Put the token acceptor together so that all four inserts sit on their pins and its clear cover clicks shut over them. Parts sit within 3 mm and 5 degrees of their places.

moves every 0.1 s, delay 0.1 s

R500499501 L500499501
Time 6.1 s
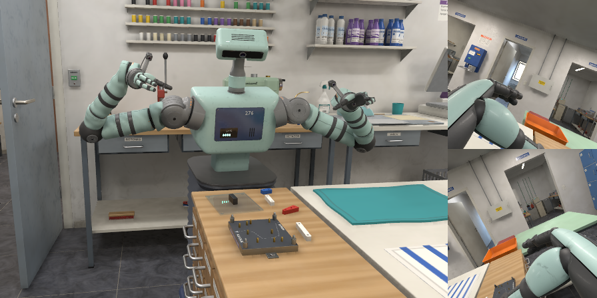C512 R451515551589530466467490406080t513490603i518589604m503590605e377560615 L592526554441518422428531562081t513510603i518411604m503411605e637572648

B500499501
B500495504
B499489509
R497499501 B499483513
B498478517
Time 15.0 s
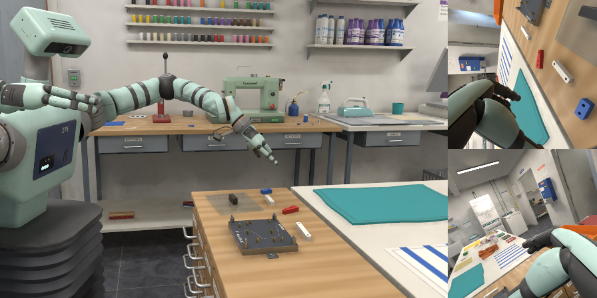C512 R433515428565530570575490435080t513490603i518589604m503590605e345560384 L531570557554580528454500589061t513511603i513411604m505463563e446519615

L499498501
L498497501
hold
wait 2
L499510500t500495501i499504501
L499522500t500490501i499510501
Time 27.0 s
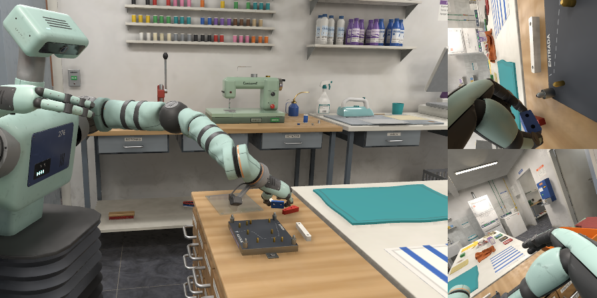C512 R434516416565530570575490435080t513490603i518589604m503590605e347560372 L533584503510576565401500515020t512484605i513440605m505463560e462532537

L498490487483496502500
L498495487482496501500
L498497486482496501500
L498497486482496501500
L497498486481496501500
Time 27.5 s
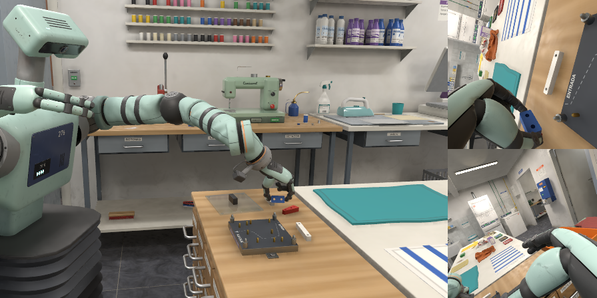C512 R435516416565530570575490434080t513490603i518589604m503590605e347560372 L532581494503593537400500508020t512484605i513440605m505463560e462529539

L497498487481496500500
L497498487482496500500
L497498487482496500500
L497498487481496499500
L497499487481496499500
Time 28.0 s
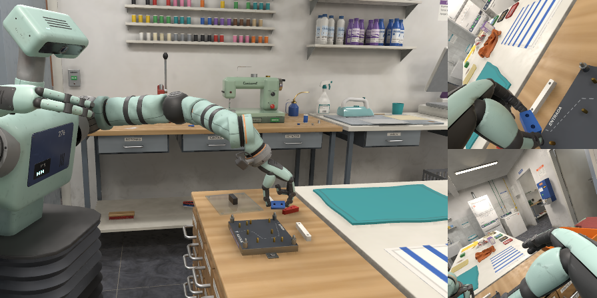C512 R435516416565530570575490435080t513490603i518589604m503590605e347560372 L530581484500600502400500499020t512484605i513440605m505463560e463530545

L497499486482496499500
L497499487482496498500
L497499487482496498500e501504509
L497499486482496498500
L497499486481496498500
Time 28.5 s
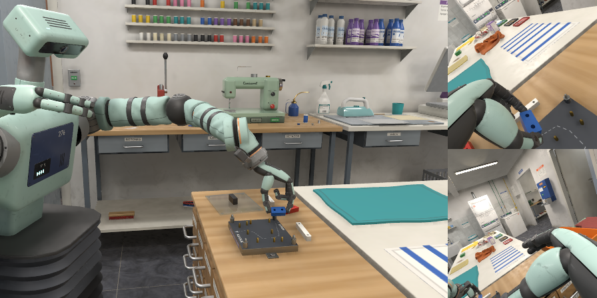C512 R435516416565530570575490435080t513490603i518589604m503590605e347560372 L529581476502596471400500492020t512484605i513440605m505463560e464531550

L496500486481496497500
L496500486482496497500
L497502486482496497500
L497507487483496496500
L497514491487498497500
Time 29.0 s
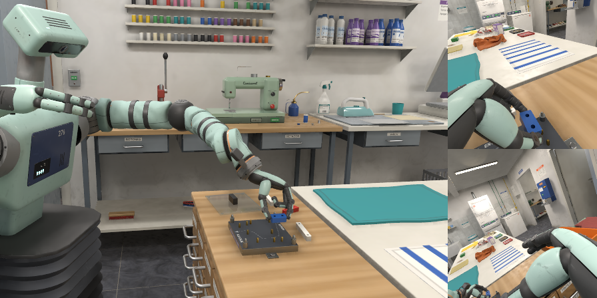C512 R435516417565530570575490435080t513490603i518589604m503590605e347560372 L528581466509580440401499484020t512484605i513440605m505463560e465537554

L497519495492499498500
L498512498496499499500
L499503500
hold
hold
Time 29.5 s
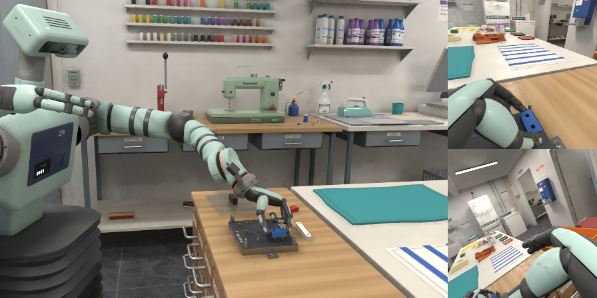C512 R435516416565530570575490435080t513490603i518589604m503590605e347560372 L527588462513571430402500482020t512484605i513440605m505463560e465546554

hold
hold
L500498502
hold
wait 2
L499499501500501501500
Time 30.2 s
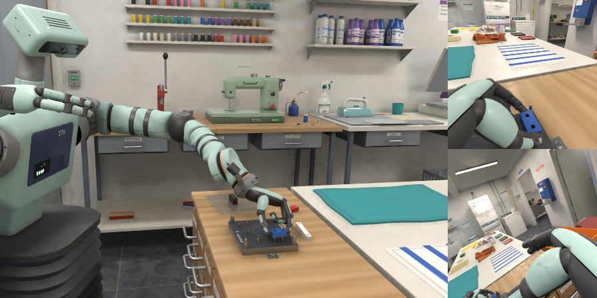C512 R435516416565530570575490435080t513490603i518589604m503590605e347560372 L528588463513571430402500482020t512484605i513440605m505463560e465545554

hold
L499500501
L499501501
L499502501
L499503501e500500498
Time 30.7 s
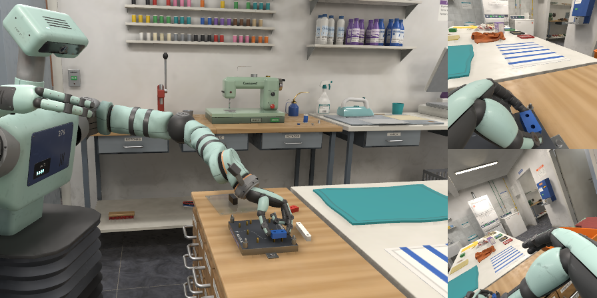C512 R435516416565530570575490434080t513490603i518589604m503590605e347560372 L528589462512571430402499482020t512484605i513440605m505463560e465546554

L499504501
L499504501
hold
hold
hold
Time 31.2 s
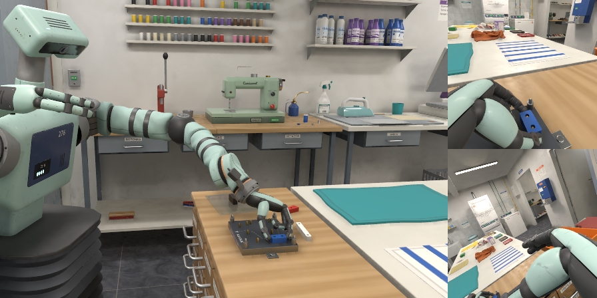C512 R435515416565530570575490434080t513490603i518589604m503590605e348560372 L528591462512571430402499482020t512484605i513440605m505463560e465547554

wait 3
L498499501
hold
L499498501
hold
Li500501500
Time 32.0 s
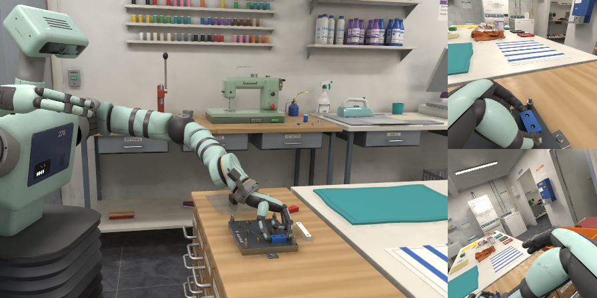C512 R435516416565530570575490434080t513490603i518589604m503590605e348560372 L528591462512571430402499482020t512484605i513440605m505463560e465547554

Lt500499500
L499499501t500501500i500499500
Lt500502500i500499500
L498498501t500503500i500498500
L498496501t500503500i500497500
L499494502t500503500i500496500
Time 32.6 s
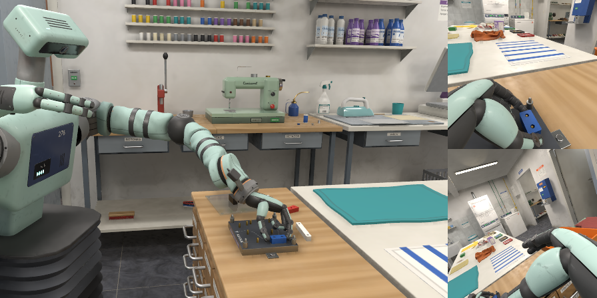C512 R435516416565530570575490435080t513490603i518589604m503590605e348560372 L528591462512571430402499482023t512486605i513438605m505463560e465547554

L500486503m500500501
L502479505500501500500t500496500i500503500m500500502
L509477513t500494500i500505500
L517479522501501500500
L523487530502502500500t500494500i500505500m500500501
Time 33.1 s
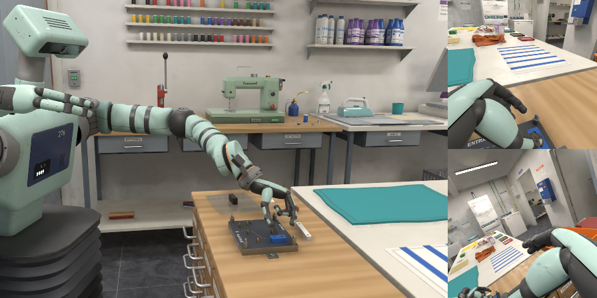C512 R434516416565530570575490435080t513490603i518589604m503590605e348560372 L532582468511571431401499484020t512483605i513439605m505463562e465541557

L526495533503502500500t500498500i500502500
L525503531502502500500t500498500i500502500m500500499e500501502
L521511526502502499500m499500500e500506499
L513516518t500498500i500502500m500500499
L506519510i500501500m500500501
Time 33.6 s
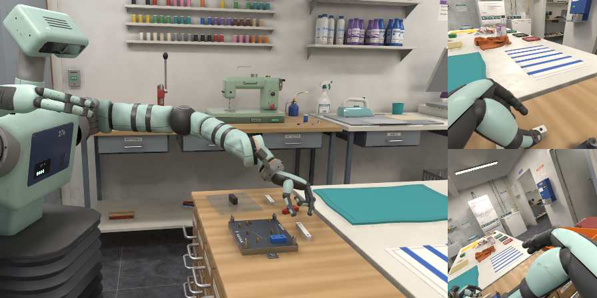C512 R435516417565530570575490434080t513490603i518589604m503590605e347560372 L545585481509574433401500487016t512481605i513442605m505464562e465541560

L502511504t500497500i500502500m501500500
Lt500499500i500501500m500500501
hold
hold
L498505501
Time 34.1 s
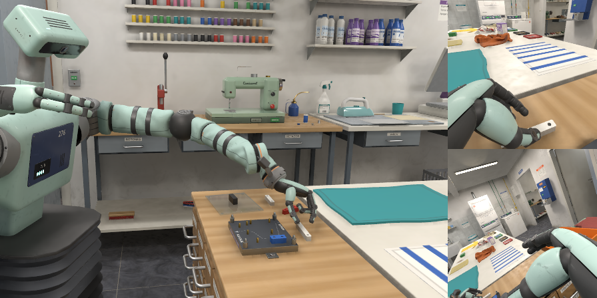C512 R434515416565530570575490434080t513490603i518589604m503590605e347560372 L546589482509574433401500487013t512478605i513443605m505464562e465545559

L498511501t500499500
L498512501t500497499i500502499m500500499
L498510501t500499500i500501500m500499500
L498505501t500498500i500502500m500500499
Lt500499500m500500499
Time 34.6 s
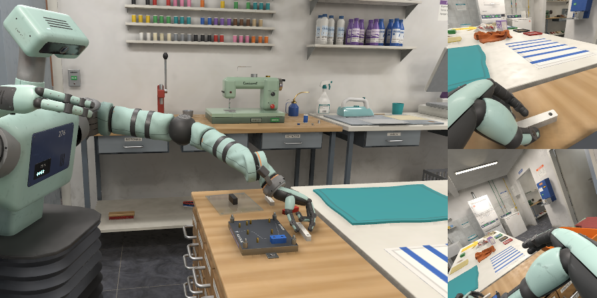C512 R435516416565530570575490434080t513490603i518589604m503590605e347560372 L546595482509574433401500487011t513477604i513444605m505463562e465548558

Lt501500500i500501500m500500501
Lt500495500i500504500m500500501
Li500505500
hold
Lt500495500i501505500
Lt500495500i501505500
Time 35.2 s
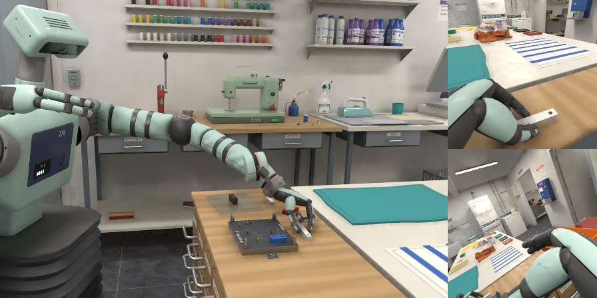C512 R435516416565530570575490434080t513490603i518589604m503590605e347560372 L546595482509574433401500487004t513472605i513449605m505463562e465548558

Lt500498499i500502499
Lm500500499
Lm500500498
hold
hold
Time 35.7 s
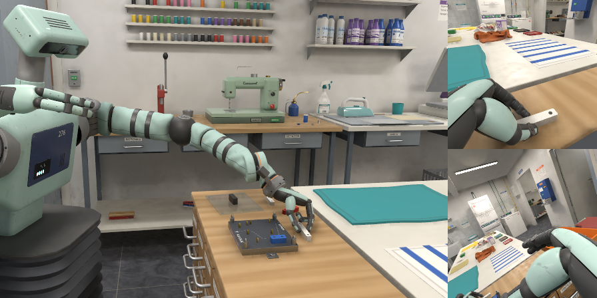C512 R435516416565530570575490434080t513490603i518589604m503590605e347560372 L546595482509574433401500487003t513472604i513450605m505463562e465548558

hold
L498485501
L495472501500501500500
L485467500500503501500
L474468499500505500500e499477522
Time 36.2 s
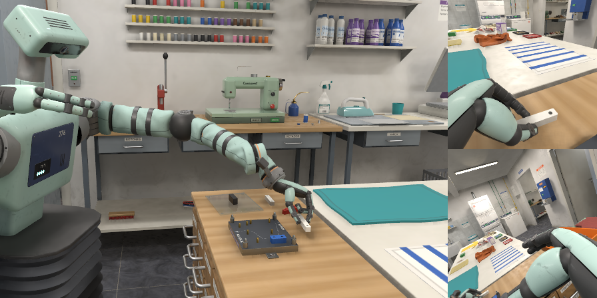C512 R435516416565530570575490435080t513490603i518589604m503590605e347560372 L545588482508574433401500488003t513472604i513450605m505463561e465545560

L463481499500508500500
L458497498500509501500
L467510498500507501500
L480518499500505500500
L490513500
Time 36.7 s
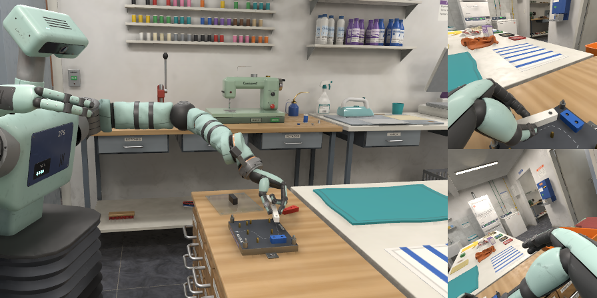C512 R434515417565530570575490435080t513490603i518589604m503590605e347560372 L527585481500574433400500500003t513472604i513450605m505463561e464539572

hold
L498499501500501501500
hold
hold
L499500501499499500500
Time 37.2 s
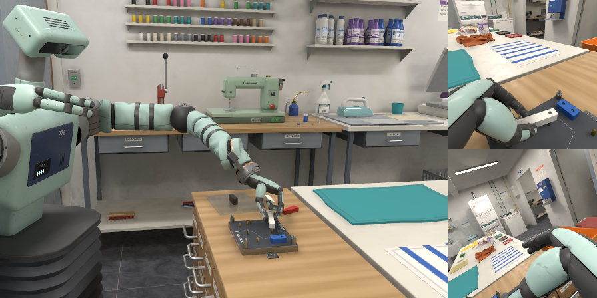C512 R434516416565530570575490435080t513490603i518589604m503590605e347560372 L526587481498575433400499503003t513472604i513450605m505463561e464541573

L499502501499498500500
L498502501
L498502501
L499502501
L499503501
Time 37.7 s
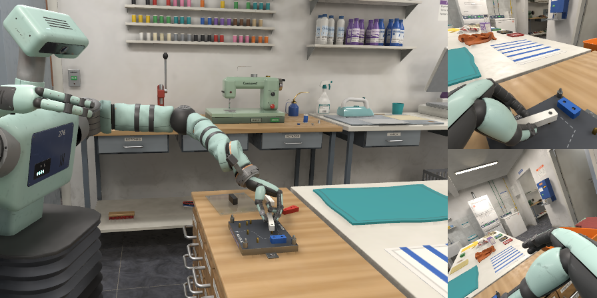C512 R435516416565530570575490435080t513490603i518589604m503590605e347560372 L526589481499574433400499501003t513472604i513450605m505463561e464543573

L499504501
L499504502
L499502502
hold
hold
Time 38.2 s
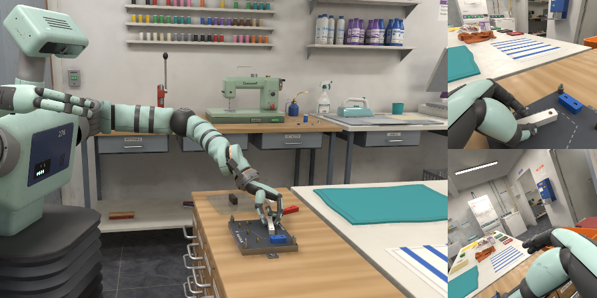C512 R435516416565530570575490434080t513490603i518589604m503590605e347560372 L526591481499574433400499501003t513472604i513450605m505463561e464544573

L499499501i500501500
Lt500499500
Lt500501500i500499500
L498498501t500502500i500499500
L499497501t500503500i500497500
L499494501t500503500i500497500
L499483502501501500500t500503500
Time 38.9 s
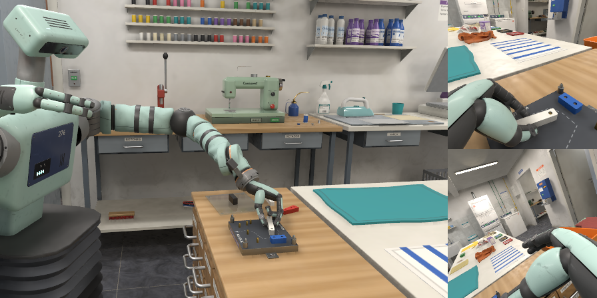C512 R435516416565530570575490435080t513490603i518589604m503590605e347560372 L526591481499574433400499501005t513473604i513448605m505463561e464544573

L500473504503502500500i499498500m500500501
L502475507508505500500t500506500i499494500
L505481511513508500500m500500502
L506488513515510499500i500495500
L506495513516510498500
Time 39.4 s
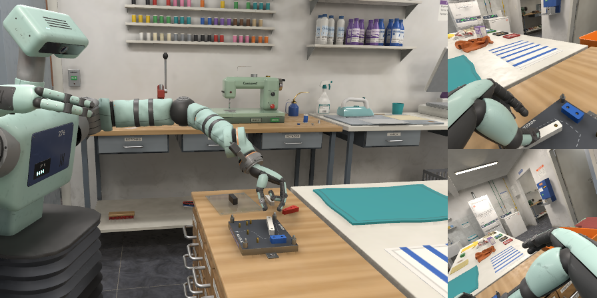C512 R434515417565530570575490434080t513490603i518589604m503590605e347560372 L527581484495582442400499508014t512479604i512443605m505463562e464535573

L506497513516510498500
L506497513515510497500
L506497513515510496500
L505498514515510496500
L505498514515510496500
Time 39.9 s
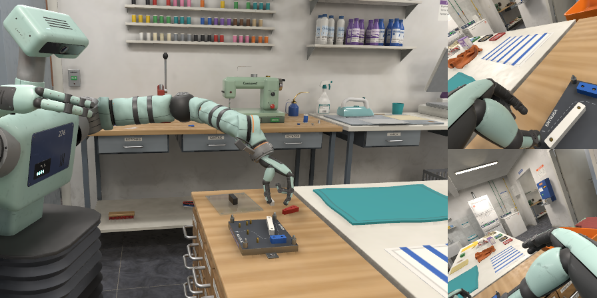C512 R435516416565530570575490434080t513490603i518589604m503590605e347560372 L532581493491596473404500529017t512481604i513440605m505463563e465531568

L505498513515510495500
L505498513515510494500e500494492
L504498513514510493500
L504498513514510493500
L504498514514509493500
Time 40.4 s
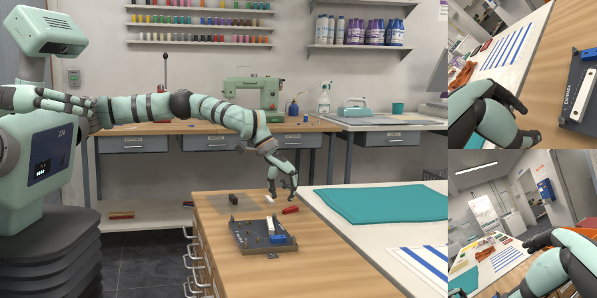C512 R435516416565530570575490434080t513490603i518589604m503590605e347560372 L535581500499600499411500546017t512481604i513440605m505463563e465529566

L504498514513509492500
L504499513513510491500
L504499513513510491500
L504499514513510491500
L504500514512510490500
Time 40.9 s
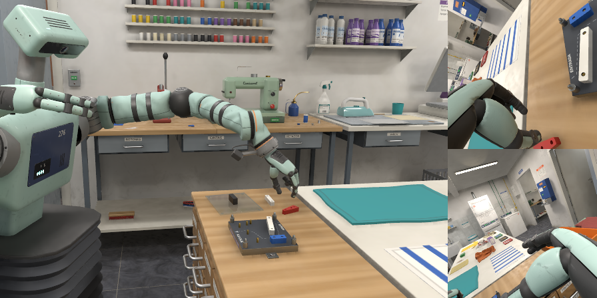C512 R435516417565530570575490435080t513490603i518589604m503590605e347560372 L539581507518596523421500562017t512481604i513440605m505463563e464528567

L504500514511510489500
L503504514511510489500
L503509514511509490500
L503517511507506492500
L501523506504504495500
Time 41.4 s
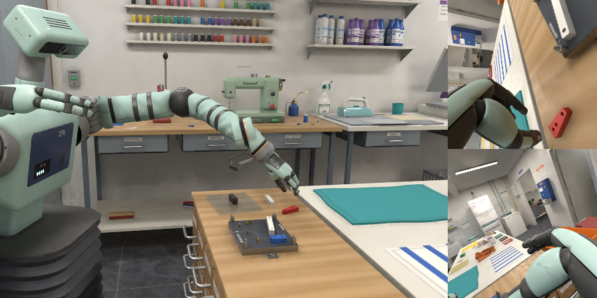C512 R434515417565530570575490435080t513490603i518589604m503590605e347560372 L543584515544582537436500576017t512481604i513440605m505463563e464530573

L499515503
hold
hold
L499498501
L499499501
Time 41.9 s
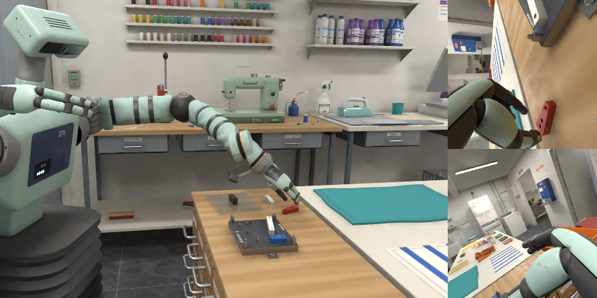C512 R435516416565530570575490435080t513490603i518589604m503590605e347560372 L543589516547579538437500578017t512481604i513440605m505463563e464532573

L499505501
L500510501t500499500i500502500
L500512501t500498500m500500499e501506496
L499510501m499500500
L499504501t500498500m500500499
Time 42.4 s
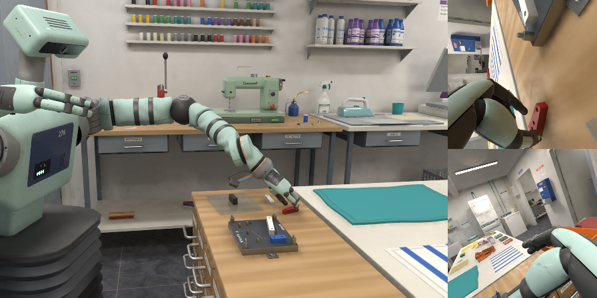C512 R435516417565530570575490434080t513490603i518589604m503590605e347560372 L544594516547580538437500578015t512480604i513441605m505463562e464534573

Lt501500500m500500501
L498498501500501499500t500501500
Lt500498500i500502500
Lt500496500i500504500
Li500505500
